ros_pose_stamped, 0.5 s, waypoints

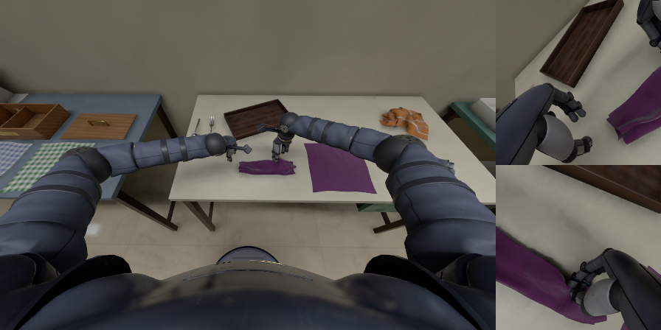R 552 -132 891, -51 2 -86, 86 -4 -51, 0, tips 16 45 122, 25 55 125, 7 56 125, -10 43 56, -22 42 51. L 552 72 927, 0 0 -100, -99 17 0, 30, tips 15 -24 124, 23 -69 126, 6 -69 126, -10 -40 66, -21 -39 60. Base. Head 0 57. Camera 120 0 1523, 54 0 -84, 0 -100 0
right_pose: {position: {x: 0.5517, y: -0.1323, z: 0.8913}, orientation: {x: -0.696, y: -0.668, z: 0.182, w: 0.189}}
right_gripper: {position: 0.0000}
right_thumb: {thumb_x: 0.0163, thumb_y: 0.0452, thumb_z: 0.1218}
right_index: {index_x: 0.0248, index_y: 0.0554, index_z: 0.1254}
right_middle: {middle_x: 0.0069, middle_y: 0.0562, middle_z: 0.1248}
right_ring: {ring_x: -0.0101, ring_y: 0.0434, ring_z: 0.0558}
right_little: {little_x: -0.0220, little_y: 0.0419, little_z: 0.0508}
left_pose: {position: {x: 0.5523, y: 0.0720, z: 0.9275}, orientation: {x: 0.646, y: -0.763, z: 0.000, w: 0.002}}
left_gripper: {position: 0.0300}
left_thumb: {thumb_x: 0.0152, thumb_y: -0.0242, thumb_z: 0.1243}
left_index: {index_x: 0.0233, index_y: -0.0692, index_z: 0.1259}
left_middle: {middle_x: 0.0063, middle_y: -0.0691, middle_z: 0.1255}
left_ring: {ring_x: -0.0098, ring_y: -0.0405, ring_z: 0.0663}
left_little: {little_x: -0.0215, little_y: -0.0392, little_z: 0.0599}
base: {forward: 0.0000, left: 0.0000, turn_left: 0.000}
head: {pan: 0.000, tilt: 1.001}

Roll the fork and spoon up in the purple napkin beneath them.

right_pose: {position: {x: 0.5517, y: -0.1322, z: 0.8915}, orientation: {x: -0.696, y: -0.669, z: 0.181, w: 0.189}}
right_thumb: {thumb_x: 0.0179, thumb_y: 0.0646, thumb_z: 0.1124}
right_index: {index_x: 0.0204, index_y: 0.0418, index_z: 0.1193}
right_middle: {middle_x: 0.0049, middle_y: 0.0432, middle_z: 0.1188}
right_ring: {ring_x: -0.0102, ring_y: 0.0437, ring_z: 0.0555}
right_little: {little_x: -0.0216, little_y: 0.0419, little_z: 0.0510}
left_thumb: {thumb_x: 0.0153, thumb_y: -0.0239, thumb_z: 0.1244}
left_middle: {middle_x: 0.0063, middle_y: -0.0690, middle_z: 0.1258}
left_little: {little_x: -0.0213, little_y: -0.0392, little_z: 0.0600}
base: {forward: -0.0001, left: 0.0000, turn_left: 0.000}
